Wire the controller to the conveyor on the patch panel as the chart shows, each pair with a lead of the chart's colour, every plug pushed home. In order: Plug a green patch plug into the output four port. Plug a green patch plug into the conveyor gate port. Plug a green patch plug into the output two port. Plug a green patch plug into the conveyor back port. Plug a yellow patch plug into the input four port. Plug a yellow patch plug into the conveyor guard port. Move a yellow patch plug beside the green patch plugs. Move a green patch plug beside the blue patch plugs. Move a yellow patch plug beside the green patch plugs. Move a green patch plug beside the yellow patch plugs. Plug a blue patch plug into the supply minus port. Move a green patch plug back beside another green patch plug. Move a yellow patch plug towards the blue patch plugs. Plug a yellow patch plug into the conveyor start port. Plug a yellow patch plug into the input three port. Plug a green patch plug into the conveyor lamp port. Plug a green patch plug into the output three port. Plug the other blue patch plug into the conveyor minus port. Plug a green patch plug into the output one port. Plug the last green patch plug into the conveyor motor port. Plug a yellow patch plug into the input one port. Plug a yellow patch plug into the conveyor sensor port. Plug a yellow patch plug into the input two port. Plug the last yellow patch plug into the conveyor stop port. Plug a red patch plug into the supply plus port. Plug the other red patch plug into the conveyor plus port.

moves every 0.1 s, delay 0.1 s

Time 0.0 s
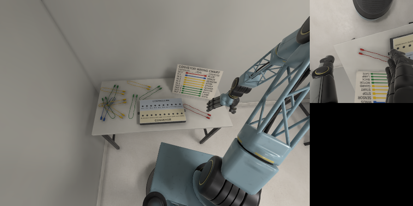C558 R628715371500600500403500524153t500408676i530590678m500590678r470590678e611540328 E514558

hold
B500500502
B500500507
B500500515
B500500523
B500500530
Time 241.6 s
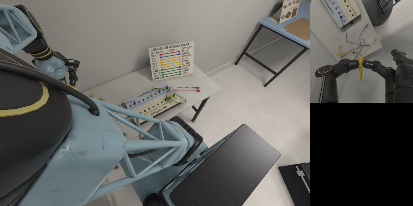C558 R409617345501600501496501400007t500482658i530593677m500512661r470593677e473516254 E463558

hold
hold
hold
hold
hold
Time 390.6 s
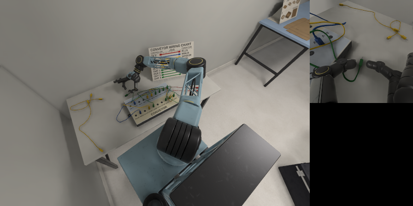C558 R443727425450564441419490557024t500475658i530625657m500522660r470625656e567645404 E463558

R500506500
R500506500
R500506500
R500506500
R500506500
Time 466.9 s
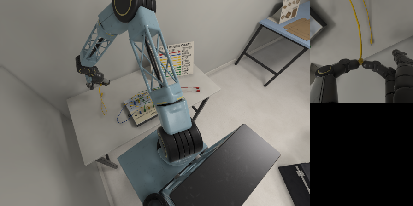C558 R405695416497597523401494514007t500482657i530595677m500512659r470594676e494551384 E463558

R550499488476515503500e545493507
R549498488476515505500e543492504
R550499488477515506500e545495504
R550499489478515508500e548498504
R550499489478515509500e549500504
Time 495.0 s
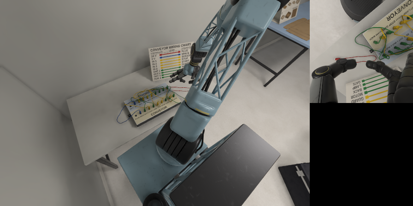C558 R567694422494600499403494525024t500475658i530625657m500522660r470624657e571529356 E463558

R520499510509528497500
R519500510508528496500
R518501510508528495500
R518503510507528494500
R518504510506527493500e466501517
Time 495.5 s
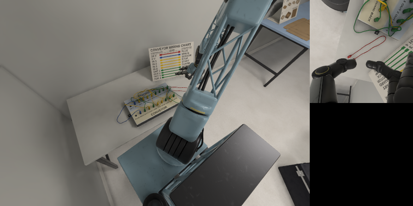C558 R578694427503599515428492569024t500475658i530625657m500522660r470624657e561527359 E463558

R518506510505526493500e466505520
R518508509505526492500e463509524
R517512509504525492500e459514529
R517515510503525491500e456520534
R518521511502525491500e456528539
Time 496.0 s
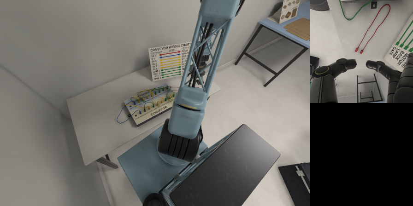C558 R588698432522596518466490594024t500475658i530625657m500522660r470624657e545532371 E463558

R519532510501526491500e458539545
R518545510501523491500e467550548
R514557509501516493500e480556547
R509560505500508496500e489555541
R504551501500503498500e489546531
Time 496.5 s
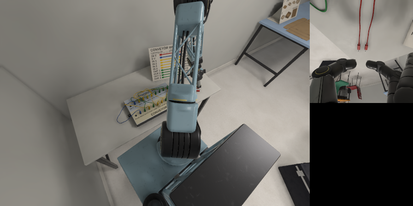C558 R597720437538592508503490599024t500475658i530625657m500522660r470624657e535556393 E463558

R500535501e488533520
R498517500e490517510
Re495506503
R500500499
hold
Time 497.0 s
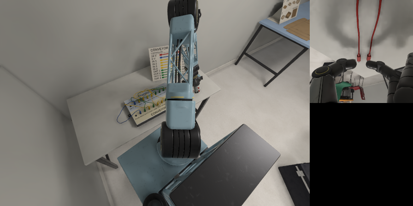C558 R597732437539592507504490599024t500475658i530625657m500522660r470624657e532565398 E463558

hold
hold
R502503499499500495500
R504506498499500490500
R504508498499500486500
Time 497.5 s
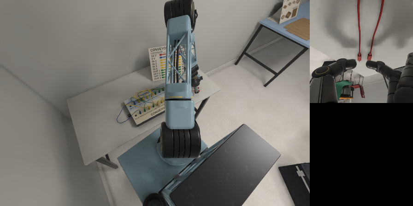C558 R598733437544589507503491600024t500475658i530625657m500522660r470624657e523569400 E463558

R506507497499501485500e431545513
R508507497499501484500e434548509
R507507497500501484500e439550505
R505507498500500486500e446550502
R503506498500500490500e461537500
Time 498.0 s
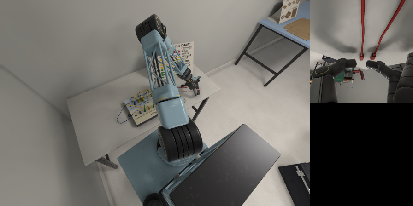C558 R602737436565576505503491600024t500475658i530625657m500522660r470624657e494591404 E463558

R502506498e479523500
R501505495
R500504490
R499501486500503500500
R499500484500508500500
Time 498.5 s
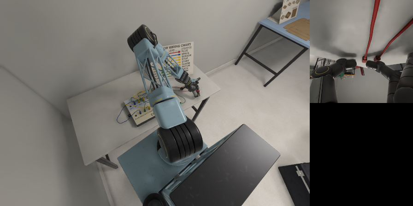C558 R603739432568573504504491600024t500475658i530625657m500522660r470624657e488598404 E463558

R501501492500508500500
R500502503
R500503506
R500504503t500501500m500499500
R500505501t500505500m500495500
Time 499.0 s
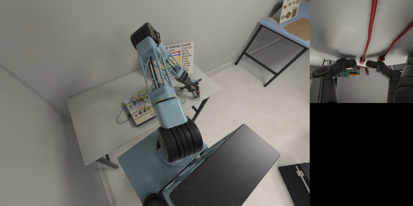C558 R603740431568573499511491599024t500475658i530625656m500522660r470624657e492597405 E463558

R500504500
Rt500505500m500495500
R500503501m500495500
Rt500503500m500495500
Rt500503500m500495500
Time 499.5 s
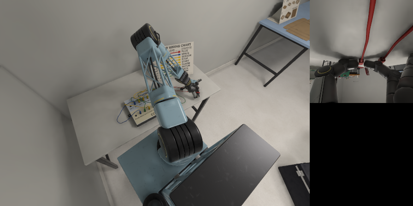C558 R603741431568573500511490599011t500481658i530626656m500515660r470624657e492597405 E463558

Rt500499500m500499500
Rt500503498i500496503m500493496r500498502
Rt500508495i500493506m500485490r500493505
Rt500513492i500493506m500478485r500493506
Rt500512493i500493506m500480487r500492506
Rt500513493i500493506m500480488r500492506
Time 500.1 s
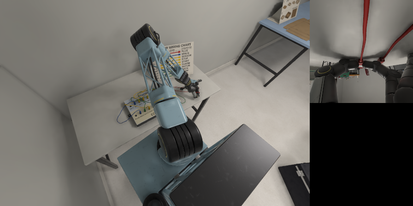C558 R603741432568573500511489599007t500482656i530624657m500512658r470617663e491598405 E463558

Ri500493506r500492506
R500495499r500492505
R500485499498499502500i500493506r500492505
R501471500498498504500t500513493i500492506r500492505
R503460500498497506500t500512494i500492506m500482490r500492505
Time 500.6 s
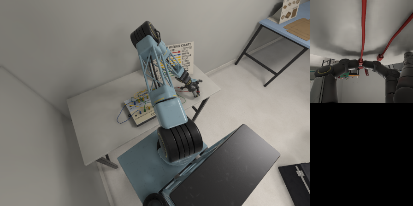C558 R603735431566575501510491599007t500482657i530617663m500512659r470605671e494590404 E463558

R502454501499497507500t500513493i500492506m500479488r500493504
R503451502500497508500i500492505e536435479
R503450503500497508500i500492505e536437475
R504451503499497509500i500492505r500498501e539440471
R505452504499497509500i500492505e542443468
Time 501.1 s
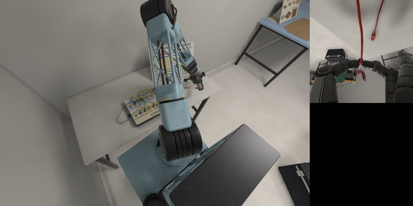C558 R604710433556583504504492600007t500482657i530606671m500512659r470599675e511558393 E463558

R505452503499496509500i500492504e543446465
R505449504500496510500e541448461
R504446505499496510500e538452458
R505441506499495511500i500496501r500499500e534456455
R505436507499494512500e535458452
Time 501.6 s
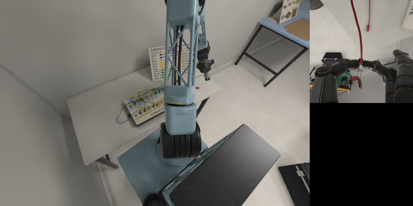C558 R606683435541591507497494600006t500482657i530597675m500512659r470597676e529532373 E463558

R506432507499494512500e537462450
R507430507498494511500r500498501
R507430508498494511500
R505431509498495511500
R506431509498495510500
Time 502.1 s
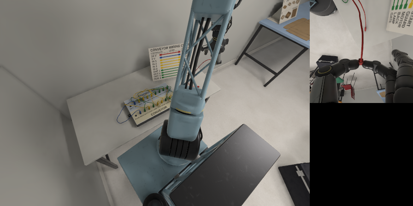C558 R609648438523597507487495599006t500482657i530594676m500512659r470595677e543517350 E463558

R506431510498494510500
R505431510498494510500
R506431510497495509500
R505431510497495508500
R504431510498495507500
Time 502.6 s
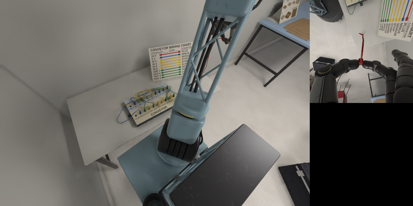C558 R611612443508600505478497597006t500482657i530594676m500512659r470595677e548514343 E463558

R503431508498495507500
R502431506498495506500
R502437505498496504500
R501447503498497503500
R499459502
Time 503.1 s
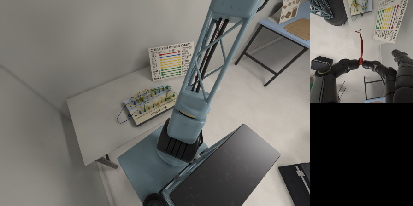C558 R612579445499600503470497595006t500482657i530594676m500512659r470595677e552516345 E463558

R500470501499499502500
R500481501
hold
Rt500512494i500500501m500482490r500499500
Rt500508496i500498501m500487494r500498500
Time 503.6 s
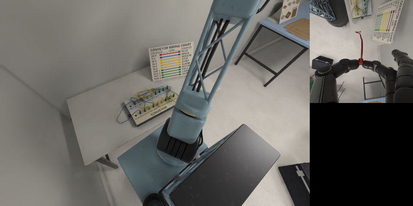C558 R612570446498600502469497595007t500482657i530594676m500512659r470594677e554517346 E463558

Rt500505497m500492496r500498501
Rm500491496r500499500
Rt500506497i500501500r500501500
hold
hold
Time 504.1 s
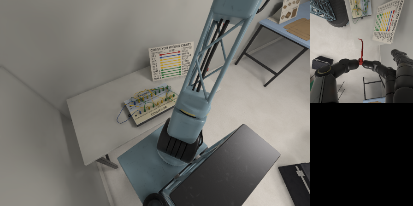C558 R612570446498600502469498595007t500482657i530594677m500513660r470594677e554517346 E463558

hold
hold
hold
hold
hold
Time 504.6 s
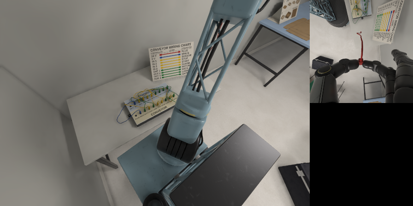C558 R612570446498600502469498595007t500482657i530594677m500513660r470594677e554517346 E463558

hold
hold
hold
hold
hold
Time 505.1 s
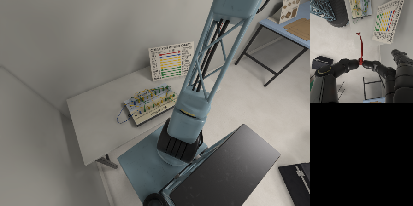C558 R612570446498600502469498595007t500482657i530594677m500513660r470594677e554517346 E463558

hold
hold
hold
hold
hold
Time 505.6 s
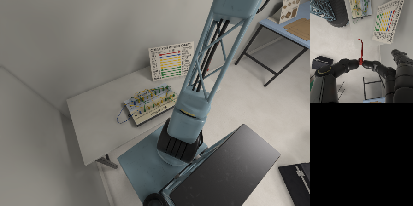C558 R612570446498600502469498595007t500482657i530594677m500513660r470594677e554517346 E463558

hold
hold
hold
hold
hold
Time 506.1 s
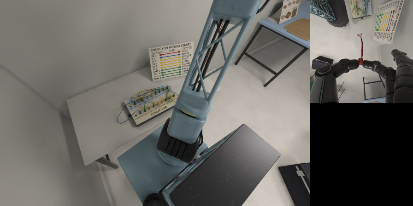C558 R612570446498600502469498595007t500482657i530594677m500513660r470594677e554517346 E463558

hold
hold
hold
hold
hold
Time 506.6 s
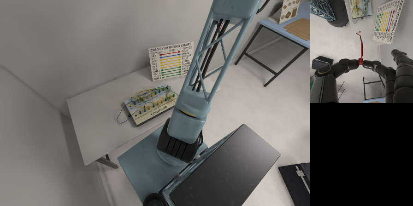C558 R612570446498600502469498595007t500482657i530594677m500513660r470594677e554517346 E463558

hold
hold
hold
hold
hold
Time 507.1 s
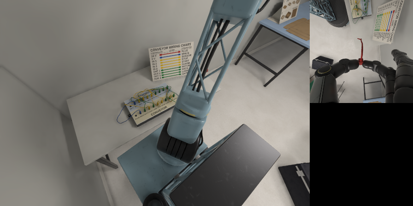C558 R612570446498600502469498595007t500482657i530594677m500513660r470594677e554517346 E463558

hold
hold
R499499500
R495499499
R490500498
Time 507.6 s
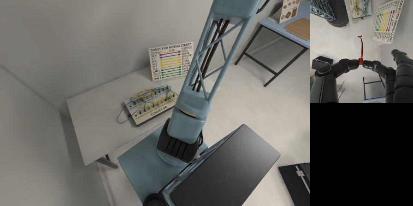C558 R611570446498600502469498595007t500482657i530594677m500513660r470594677e553517346 E463558

R484500497500500501500
R479499496
R473499495499499501500
R467499494499499501500
R462499494499499502500
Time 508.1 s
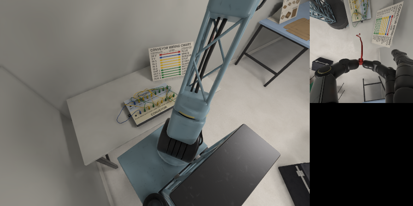C558 R599570444496600501469498595007t500482657i530594677m500513660r470594677e548513341 E463558

R457499493499499502500t500507496i500501499m500488493r500501499
R451499492499499503500m500489494
R445499491499498503500t500508496m500487493
R440499490499498503500t500507496i500499500m500490494r500499500
R435499489498498503500t500508496i500500501m500487493r500499500
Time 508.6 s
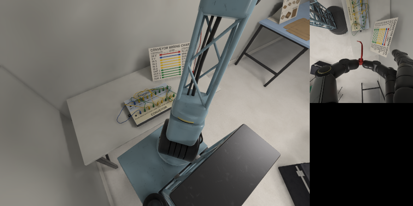C558 R573570439492600500466498594007t500482657i530594676m500512660r470594676e538507331 E463558

R428499488498498504500t500509495m500485491
R424499487498498505500t500511494m500483490r500501500
R422499487498498505500t500512493m500481488
R422499487498497505500t500514492i500500499m500479487
R422500488498497505500
